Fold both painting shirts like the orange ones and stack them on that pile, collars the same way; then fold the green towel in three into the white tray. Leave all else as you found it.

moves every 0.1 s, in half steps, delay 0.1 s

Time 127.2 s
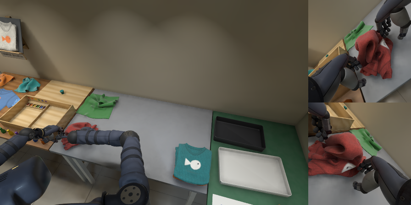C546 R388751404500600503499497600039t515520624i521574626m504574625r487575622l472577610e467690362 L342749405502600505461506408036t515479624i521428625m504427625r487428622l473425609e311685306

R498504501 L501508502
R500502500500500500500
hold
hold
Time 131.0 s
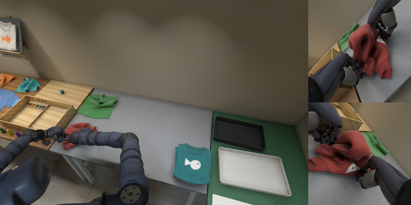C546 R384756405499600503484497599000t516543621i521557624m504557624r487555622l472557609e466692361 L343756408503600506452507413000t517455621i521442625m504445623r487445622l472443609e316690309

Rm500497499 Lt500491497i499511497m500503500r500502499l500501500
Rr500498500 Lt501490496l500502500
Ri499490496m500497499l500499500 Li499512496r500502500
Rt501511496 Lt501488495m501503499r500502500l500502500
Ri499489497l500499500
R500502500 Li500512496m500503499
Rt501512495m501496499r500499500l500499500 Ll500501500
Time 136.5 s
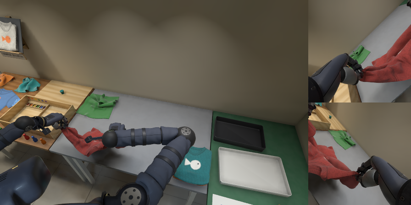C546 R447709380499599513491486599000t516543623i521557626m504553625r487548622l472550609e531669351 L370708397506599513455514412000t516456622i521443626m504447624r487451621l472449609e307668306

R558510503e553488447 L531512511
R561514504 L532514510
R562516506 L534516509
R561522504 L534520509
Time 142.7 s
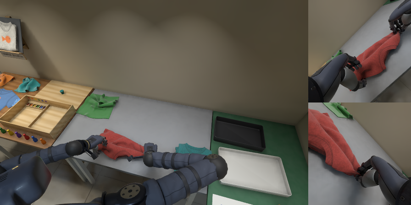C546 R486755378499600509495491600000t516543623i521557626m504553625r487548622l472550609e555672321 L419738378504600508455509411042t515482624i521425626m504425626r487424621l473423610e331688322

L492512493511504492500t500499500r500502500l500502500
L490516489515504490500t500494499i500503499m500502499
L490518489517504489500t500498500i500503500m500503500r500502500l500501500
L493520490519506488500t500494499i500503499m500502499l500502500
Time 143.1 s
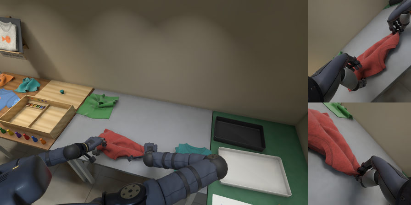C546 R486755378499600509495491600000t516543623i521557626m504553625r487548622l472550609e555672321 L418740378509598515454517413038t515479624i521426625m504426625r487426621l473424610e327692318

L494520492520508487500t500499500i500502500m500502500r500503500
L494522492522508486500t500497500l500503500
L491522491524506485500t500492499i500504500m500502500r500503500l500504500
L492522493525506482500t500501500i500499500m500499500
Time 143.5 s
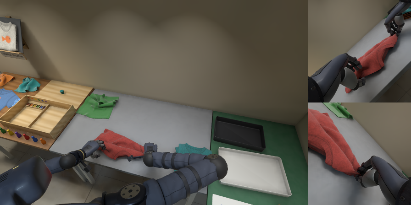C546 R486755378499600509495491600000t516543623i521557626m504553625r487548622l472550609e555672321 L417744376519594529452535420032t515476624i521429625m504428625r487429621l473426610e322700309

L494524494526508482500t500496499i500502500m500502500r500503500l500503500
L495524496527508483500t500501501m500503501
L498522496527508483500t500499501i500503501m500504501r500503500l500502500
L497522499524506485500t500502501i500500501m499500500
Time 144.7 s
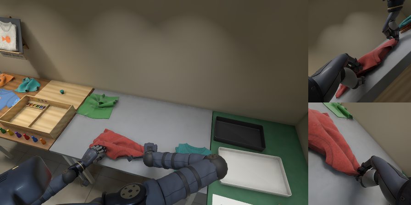C546 R486755378499600509495491600000t516543623i521557626m504553625r487548622l472550609e555672321 L419754379542571556457571444022t515472624i521435626m504434625r487434621l473431610e332728283

L508500511
L508500511
L507500510t500501500
hold
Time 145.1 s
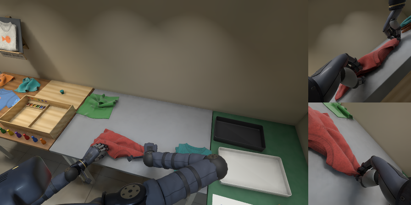C546 R486755378499600509495491600000t516543623i521557626m504553625r487548622l472550609e555672321 L421754382542571557457571444022t515472625i521435625m504434625r487434621l473431610e334728285

hold
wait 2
Lt500495500i500504500m500505500r500504500l500505500
hold
L501500502t500495500i500504500m500505500r500504500l500506499
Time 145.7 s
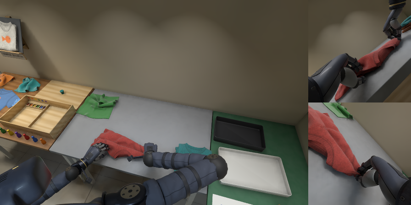C546 R486755378499600509495491600000t516543623i521557626m504553625r487548622l472550609e555672321 L421754382542571557457571444018t515470624i521437625m504437625r487436621l473434610e334728286

Li500501500m500501500r500506500l500506499
Lt501492498i500504499m500502499r500506500l500505500
Lt500498500i500501500m500501500
Lt500494498i500503499m500503499r500503500l500502500
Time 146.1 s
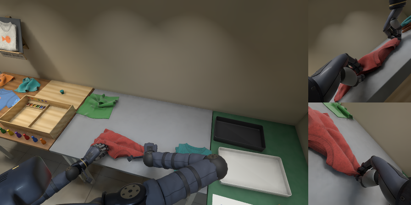C546 R486755378499600509495491600000t516543623i521557626m504553625r487548622l472550609e555672321 L421754382542571557457571444008t516463624i521441625m504440625r487443621l473441609e334728286

Lt499499501i500503501m500504501r500504500l500505500
Lt500498501m500504501r500504500l500505500
Lt500499501i500503500m500504500r500505500l500505500
Lt500496500i500506500m500506499r500505500l500505500
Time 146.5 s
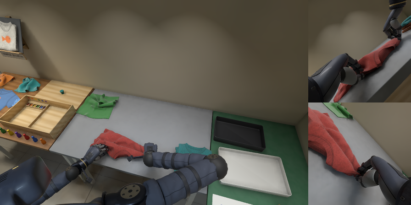C546 R486755378499600509495491600000t516543623i521557626m504553625r487548622l472550609e555672321 L421754382542571557457571444002t515461624i521443626m504444626r487447621l473446609e334728286

Lt500495500m500506500r500505500l500505500
Lt500495500i500506500m500505500
Lt500493499i500508498m500506499
Lt501490497m500504498
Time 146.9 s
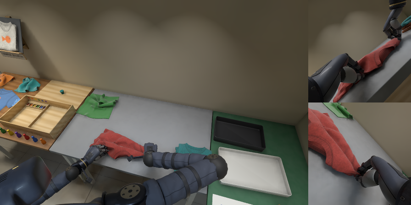C546 R486755378499600509495491600000t516543623i521557626m504553625r487548622l472550609e555672321 L421754382542571557457571444000t515461626i521446627m504449627r487452621l473451609e334728286

Lt501481493i498512496m501506497
Lt502472489i498515494m501508496
hold
hold
Li496515494
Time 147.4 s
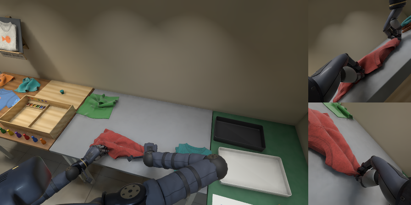C546 R486755378499600509495491600000t516543623i521557626m504553625r487548622l472550609e555672321 L421754382542571557457571444000t515460626i524448626m504450626r487453621l473451609e334728286

hold
hold
hold
Li499516494
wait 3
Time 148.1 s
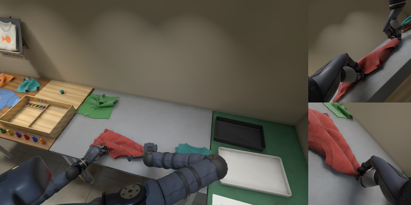C546 R486755378499600509495491600000t516543623i521557626m504553625r487548622l472550609e555672321 L421754382542571557457571444000t514460626i521448626m503449627r487453621l473451609e334728286

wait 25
R500498500 L500498500
R501490497 L502490499498500501500
R501482497502498499500 L503482501495498503500
R502474495 L502474504491498505500e472460542
R502468495 L504470503492498506500e470450550
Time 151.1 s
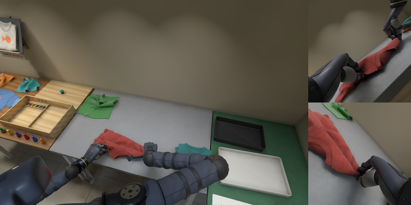C546 R486752377499600509494491599000t516543623i521557626m504553625r487548622l472550609e555671320 L422751382541573555457568441000t513460626i521448626m503449627r487453621l473451609e332726289

R502464495503498501500 L504464503490496507500e474448550
R503462492 L504462503489496508500e479446550
R504460491502498499500 L504460503489498508500
R503460494502498499500 L505460504489498508500
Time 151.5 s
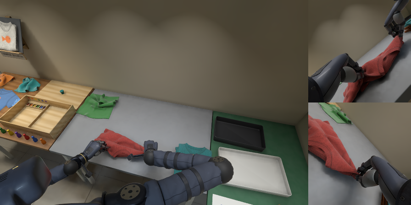C546 R487744376499599511493489599000t516543623i521557626m504553625r487548622l472550609e557668316 L423743383536579550455561435000t513460626i521448626m503449627r487453621l473451609e327715299

R502460495503498501500 L506460503489498508500
R503462492 L505462502489498508500
R503464492503500501500 L505464502490496507500
R503466494 L504466503490496507500
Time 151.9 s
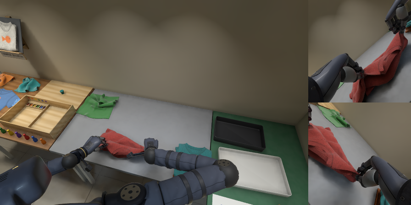C546 R487736374499599512492487599000t516543623i521557626m504553625r487548622l472550609e559664312 L423735384530585544453553430000t513460626i521448626m503449627r487453621l473451609e325704309

R502472495502498499500 L504472503492498506500
R500478496 L504478503493500504500
R501488497 L503488501496500502500e500478513
L500494500
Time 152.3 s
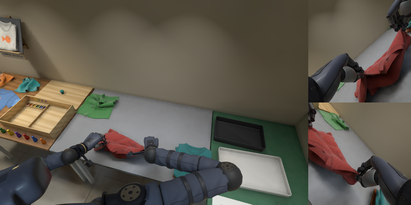C546 R488730373499599514491486599000t516543623i521557626m504553625r487548622l472550609e560662308 L424730384526588539452547426000t513460626i521448626m503449627r487453621l473451609e325696314

hold
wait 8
R498498501 L498500501 B500500499
L497500499 B500500497
R496500502 L496500500500498500500 B500500495
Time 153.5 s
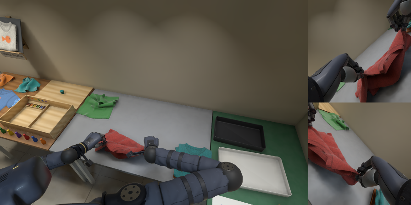C546 R488730373499599514492486599000t516543623i521557626m504553625r487548622l472550609e560661308 L424730384526588539452547426000t513460626i521448626m503449627r487453621l473451609e325695315

R496500502500498500500 L496500500 B500500493
R495500503 L493500499 B500500492
R491500505500498500500 L490498498500498500500 B500500490
R488500507500496500500 L487498498500496500500 B500500489
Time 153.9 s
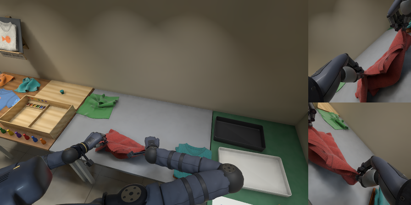C546 R489730373499599513492486599000t516543623i521557626m504553625r487548622l472550609e561662306 L425730384526588539451547427000t513460626i521448626m503449627r487453621l473451609e326695316

R486498507 L484500499500496500500 B500500488
R481498508500496500500 L481502499500496500500 B500500487
R480500509500494500500 L478500498500496500500 B500500485
R479500511 L477500499500494500500 B500500483
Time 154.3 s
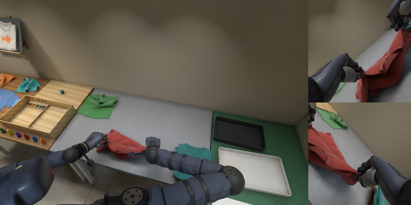C546 R490730372499599513493487599000t516543623i521557626m504553625r487548622l472550609e562664305 L426730384526588539450547427000t513460626i521448626m503449627r487453621l473451609e326695318

R477500512501496502500 L475500500500494500500 B500500482
R474500511503494501500 L472500499500494500500 B500500482
R473500514502492499500 L470498498500494500500 B500500481
R470500516500492500500e489506535 L468500499500492500500 B500500480
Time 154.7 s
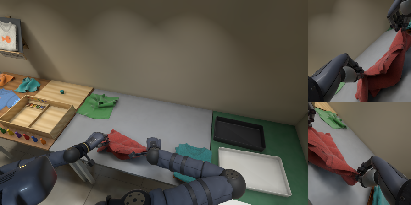C546 R491730372499599514495486599000t516543623i521557626m504553625r487548622l472550609e563666303 L428730384527588539450547428000t513460626i521448626m503449627r487453621l473451609e326696321

R469498514500492500500e488506533 L466500500500492500500 B500500478
R468498517500492500500 L465500498500492500500 B500500478
R467500515500492500500 L465500498500492500500e476492485 B500500477
R465500516500492500500 L462500500500492500500 B500500477
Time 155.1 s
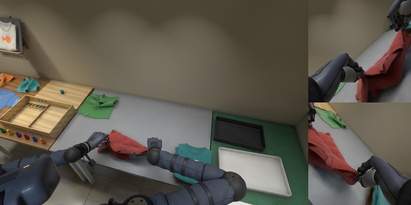C546 R492730371499599514495486599000t516543623i521557626m504553625r487548622l472550609e564668302 L429730384527588539449547428000t513460626i521448626m503449627r487453621l473451609e326696324

R465500519500492500500 L461500498500492500500 B500500476
R463500520500490500500 L458500497498490501500 B500500476
R463498520500490500500 L459500499500490500500 B500500476
R461498521500490500500 L459500499500490500500 B500500476
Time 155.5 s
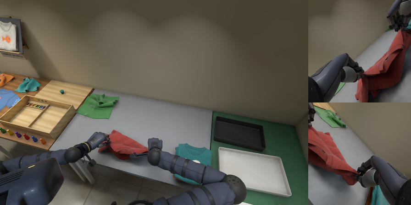C546 R493730371499599514496486599000t516543623i521557626m504553625r487548622l472550609e564671300 L429729384527588538449547428000t513459625i521448626m504451626r487453621l473451609e325695327

R461500521500492500500 L458500497500492500500 B500500476
R462500518500492500500 L459500499500492500500 B500500476
R462500518500490500500 L459500499500490500500m501508496 B500500476
R463500520501490502500 L458500497500490500500e474490480 B500500477
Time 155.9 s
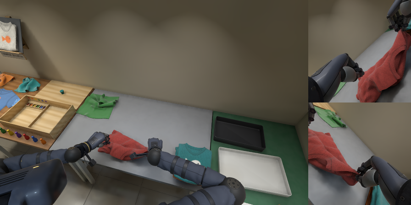C546 R493730371499599514496486599000t516543623i521557626m504553625r487548622l472550609e564674299 L430730384528588538449547428000t512454624i520455624m504450626r487453621l473451609e325694330

R463498520501490502500e483502536 L458500497500490500500t503501501i501496502m500501499r500498500l500499500 B500500477
R463498520500492500500 L459500499500492500500t504502501i501494502m501500499r500496500l500496500 B500500478
R462500518500492500500 L460500501501492502500t504502500 B501500478
R465500519502492499500 L461500498500490500500t504500500i500498501m501502499 B501500479
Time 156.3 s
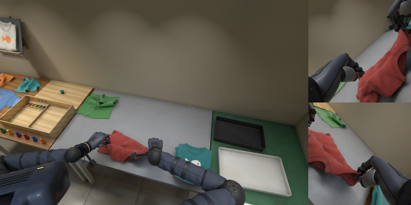C546 R493730371499599514496486599000t516543623i521557626m504553625r487548622l472550609e564675297 L430730384528588538449547428000t511456625i521453625m503448627r487451621l473450609e324693333

R466500518500492500500 L463500499500490500500t503499499m500502499 B500500480
R468500517500492500500 L463500499500492500500 B500500481
R467498515500492500500 L465500498500492500500t503500499i501497501 B500500482
R469498514500492500500 L468500499500494500500 B500500483
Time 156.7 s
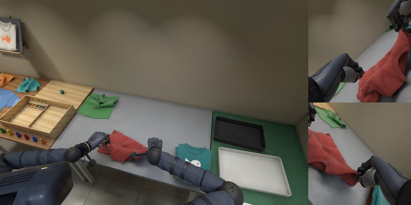C546 R493730371499599514496486599000t516543623i521557626m504553625r487548622l472550609e563677297 L429730384527588539449547428000t512456624i521453625m504448626r487449621l473447609e324691335

R472500515500492500500 L468500499500494500500t502499499 B500500485
R473500514500492500500 L470500498498492501500t502498499 B500500486
R475500513501494502500 L472500499498494501500i500499500m500501499 B500500487
R479500511503496501500e490496519 L475500500500494500500 B500500488
